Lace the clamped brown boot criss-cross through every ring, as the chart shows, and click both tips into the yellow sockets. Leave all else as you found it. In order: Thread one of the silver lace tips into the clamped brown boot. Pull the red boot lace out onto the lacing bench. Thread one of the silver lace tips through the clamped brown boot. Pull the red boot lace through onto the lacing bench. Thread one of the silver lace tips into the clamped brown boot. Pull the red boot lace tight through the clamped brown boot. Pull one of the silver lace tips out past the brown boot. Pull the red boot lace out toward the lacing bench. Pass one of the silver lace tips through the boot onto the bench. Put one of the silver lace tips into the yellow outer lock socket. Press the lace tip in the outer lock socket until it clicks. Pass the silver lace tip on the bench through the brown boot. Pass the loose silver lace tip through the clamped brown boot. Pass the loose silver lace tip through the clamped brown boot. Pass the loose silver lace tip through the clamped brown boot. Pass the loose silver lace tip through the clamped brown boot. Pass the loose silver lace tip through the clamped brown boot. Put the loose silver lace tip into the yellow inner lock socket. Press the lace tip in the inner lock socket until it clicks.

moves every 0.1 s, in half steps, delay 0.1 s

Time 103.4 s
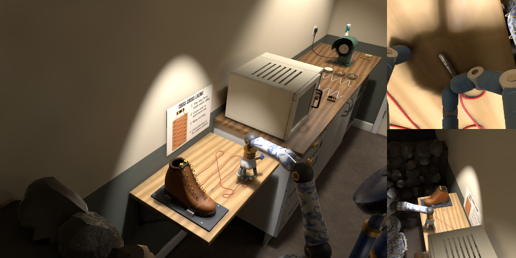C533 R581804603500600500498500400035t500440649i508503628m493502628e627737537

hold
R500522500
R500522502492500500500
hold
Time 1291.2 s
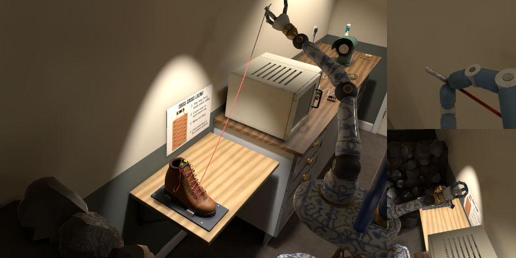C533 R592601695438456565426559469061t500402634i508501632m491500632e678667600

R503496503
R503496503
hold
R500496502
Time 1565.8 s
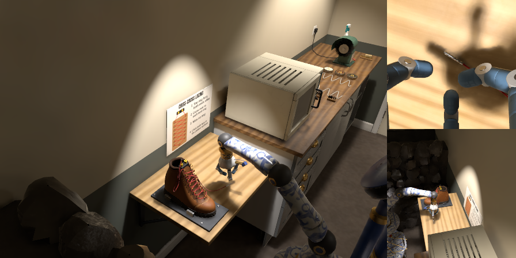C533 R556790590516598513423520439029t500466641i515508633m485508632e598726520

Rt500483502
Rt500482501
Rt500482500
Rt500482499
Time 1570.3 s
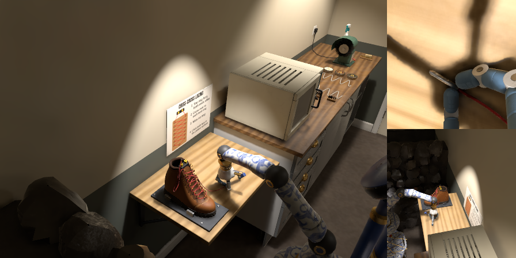C533 R556808590516598513423520439056t500418645i511507632m488506632e595729520

Rt500508501m504498501
Rt500506500i496498500m504498500
Ri501501500m500501500
Rt500501500
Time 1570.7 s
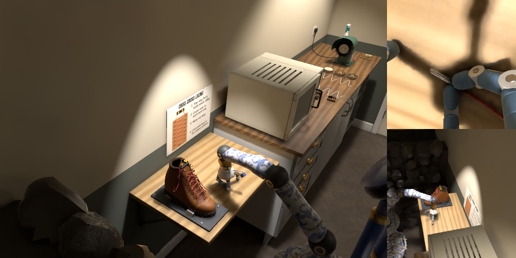C533 R556808590516598513423520439045t500429647i509505633m491504633e595729520

Rt500499500
Rt500498500m499501500
Rt500495500i499500500m501500500
Rt500499502i496498498m504498498
Rt500507503i492496495m508496495
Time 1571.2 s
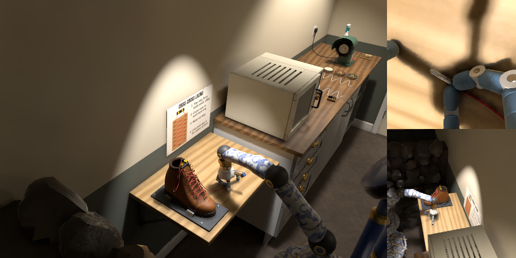C533 R556808590516598513423520439047t500426647i509505632m491505632e595729520

Rt500515503i488494491m512493491
Rt500514502i488494491m512494491
hold
hold
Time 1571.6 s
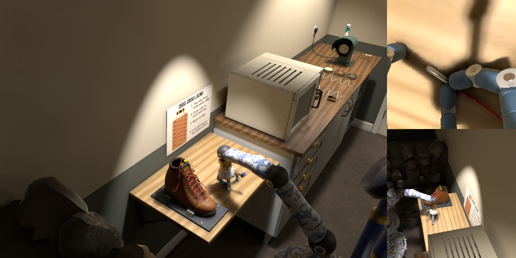C533 R556808591516598513423521440039t500435649i509501631m492500631e595729520

hold
hold
Rt500490497i493499495m508499495
Rt500486495m507499495
Rt500486495
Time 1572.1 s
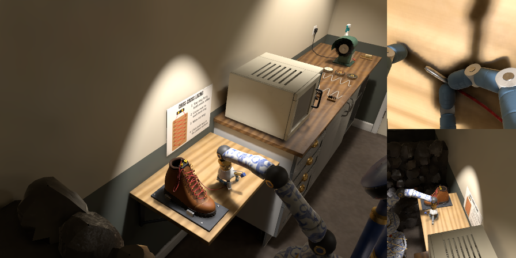C533 R556809590516598513423521440040t500433648i509500631m492499631e594729520

Rt500486495i493499496
Rt500486494m507500496
Rt500486493
Rt500487493i494500497m506500497
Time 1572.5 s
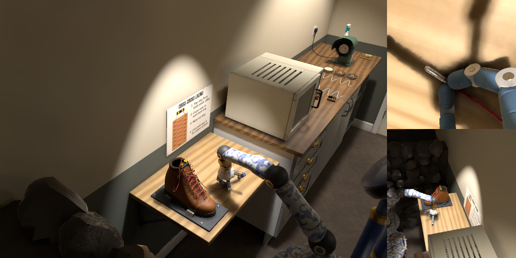C533 R556809590516598513423520439053t500414642i509500631m492499631e595729520

Rt500490494
hold
hold
R500494500
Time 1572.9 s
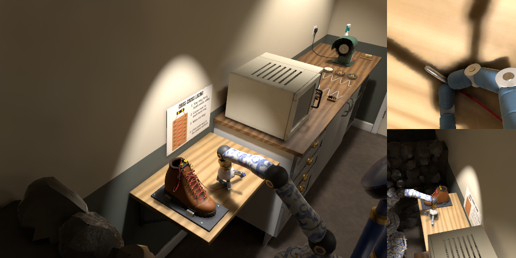C533 R556809590516598513423520439061t500403635i509500631m492499631e595729520

R500488500
R500482500
R502476500
R502466500
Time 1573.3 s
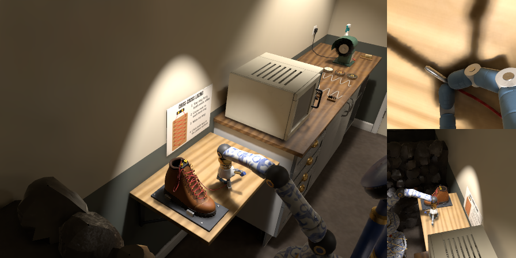C533 R556806590516598513423520439061t500402634i509500631m492499631e595728520

R500458500
R500462500
R500474500
R500486500
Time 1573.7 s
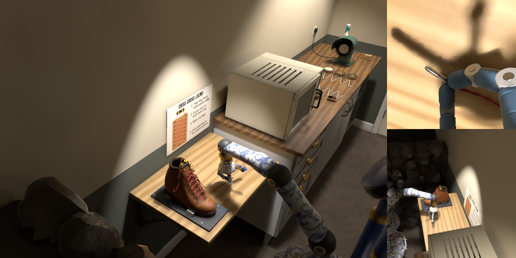C533 R556798590516598513423520439061t500402634i509500631m492499631e597727520

hold
hold
hold
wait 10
R513496501502498501500
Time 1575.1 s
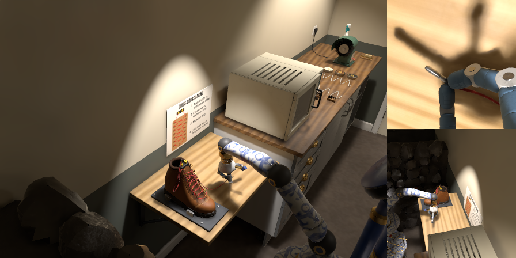C533 R556797590516598513423520439061t500402634i509500631m492499631e597727520

R528490504503498505500
R552482504503496512500
R572474508504494516500
R580464510506492517500
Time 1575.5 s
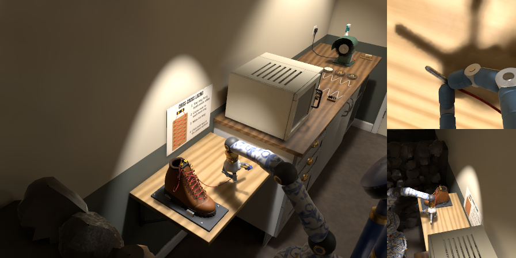C533 R563795591510598515423517438061t500402634i509500631m492499631e602722518

R579456512506492515500
R565440516505494513500
R550422519502496510500
R526408523501498506500
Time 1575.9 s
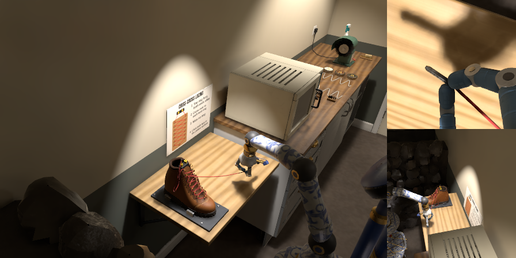C533 R578784594498598519425511435061t500402634i509500631m492499631e617712513

R508400527
R496398528
R492400527502500500500
R486402530508498500500
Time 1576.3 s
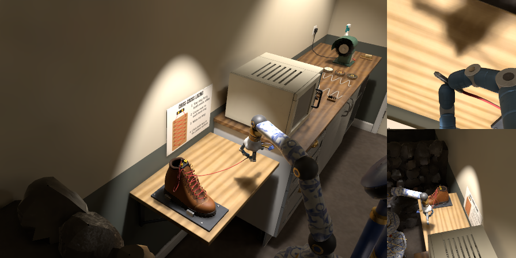C533 R580764600496598520425510434061t500402634i509500631m491499631e620712515

R483402533516494500500
R472408539527490500500
R463414544537488500500
R456422547547484499500
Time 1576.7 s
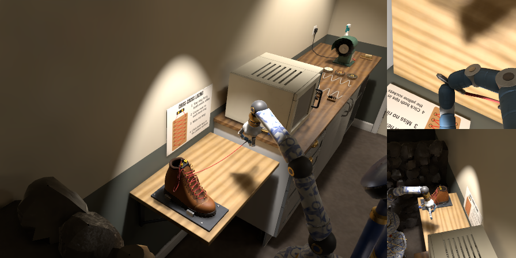C533 R576744608495594533429520433061t500402634i509500631m491499631e616715521

R452426550553482500500
R452430548553484500500
R455438545551486498500e487494470
R465454535540488497500
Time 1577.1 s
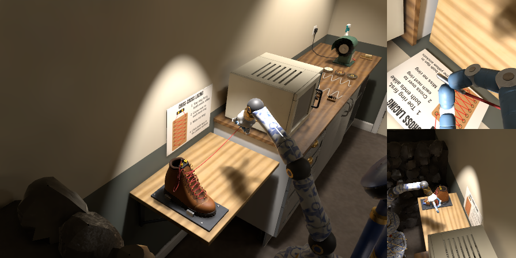C533 R566728618490577563436543436061t500402634i509500631m491499631e614715519

R476470522526492498500
R488486511514498499500
R495494503506500501500
hold
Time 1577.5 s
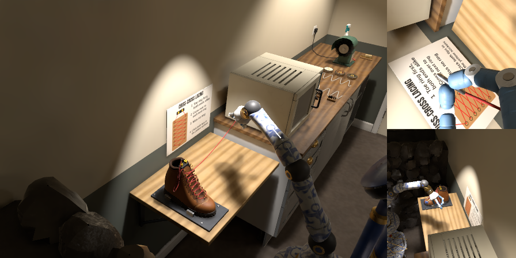C533 R562723623488566574440554442061t500402634i509500631m491499631e612715516

hold
hold
hold
hold
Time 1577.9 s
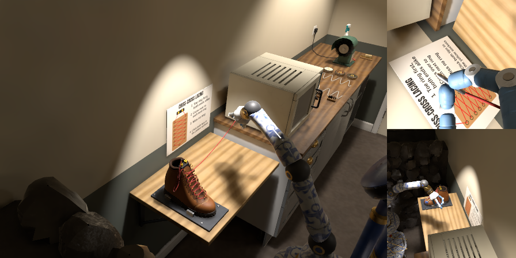C533 R562723622487566574439554442061t500402634i509500631m491499631e612715515

hold
hold
hold
R500496500
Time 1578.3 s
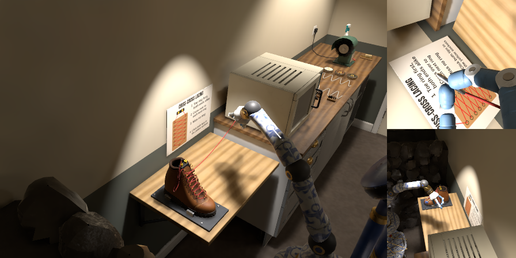C533 R562723622487566574439554442061t500402634i509500631m491499631e612715515

R500486500e498486500
R500476500e500472500
R500466500e500462498
R500460500e499460502
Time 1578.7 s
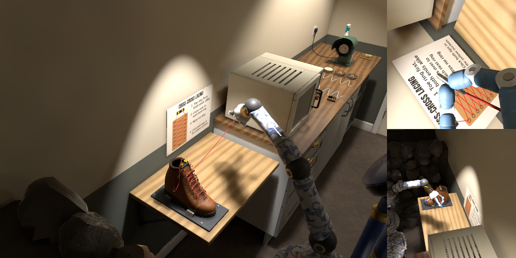C533 R562719622487566574439554442061t500402634i509500631m491499631e612712515

R500450500e497460505
R500448500e497460507
R500452500e499460504
R500456500e500458502
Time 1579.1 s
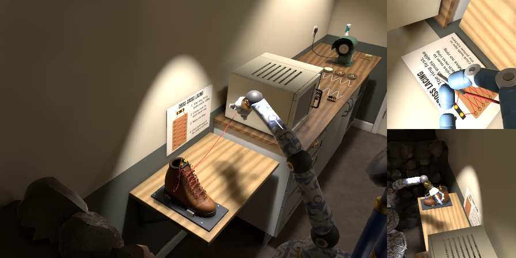C533 R562709622487566574439554442061t500402634i509500631m491499631e612704516

R500458500e500458500
R500456500e500458500
R500458500e500458500
R500460500e500458498
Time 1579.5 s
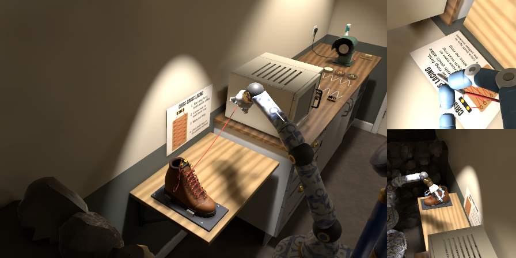C533 R562700622487566574439554442061t500402634i509500631m491499631e612696516

R500458500e500458500
R500458500e500458500
R502460501e500458500
R500458500e500458500
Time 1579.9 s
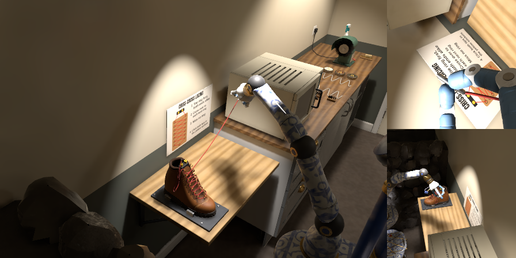C533 R562692623487566574439554442061t500402634i509500631m491499631e612687516

R500456500e500458500
R500456500e500458500
R500460500e500458498
R500460500e500458500
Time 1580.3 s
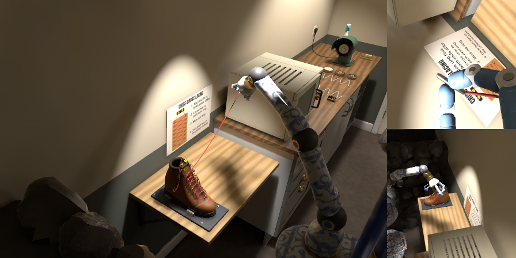C533 R562683623487566574439554442061t500402634i509500631m491499631e612678516

R500458500e500458500
R500456500e500458500
R500456500e500456500
R500456500e500456500
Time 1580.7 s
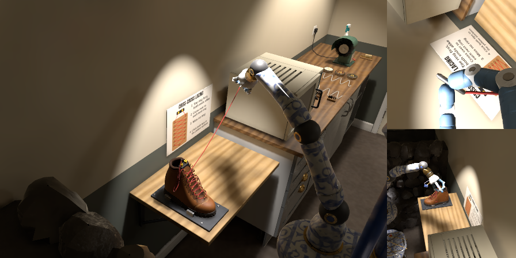C533 R562674623487566574439554442061t500402634i509500631m491499631e612670516

R502456500e500456500
R500458500e502456500
R500464500e503454495
R500474500e502456491
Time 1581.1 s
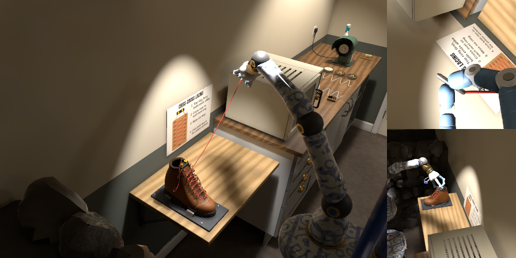C533 R562665623487566574439554442061t500402634i509500631m491499631e612660516

R500484500e501472494
R500492500
hold
hold
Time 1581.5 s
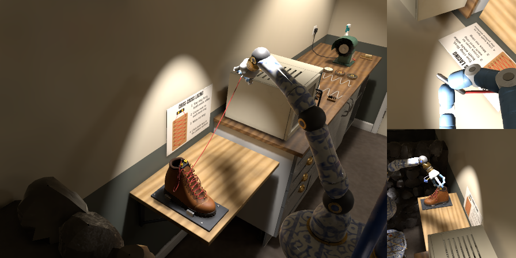C533 R562662623487566574439554442061t500402634i509500631m491499631e612654515

hold
hold
hold
hold
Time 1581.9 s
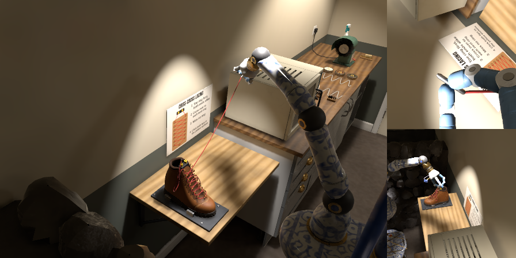C533 R562662623487566574439554442061t500402634i509500631m491499631e612654515

R500498500
R496490499504496501500
R492478500511492502500
R483458498521486503500
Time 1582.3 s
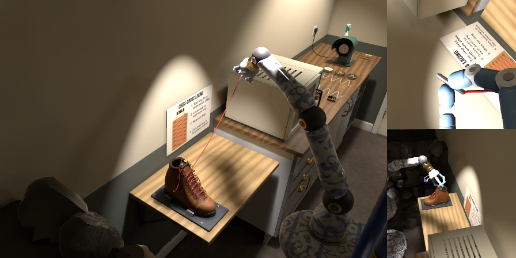C533 R561661623486564575440555442061t500402634i509500631m491499631e612654515

R475442500530480505500
R469432499538476505500
R467426501542476505500
R466424502544478504500
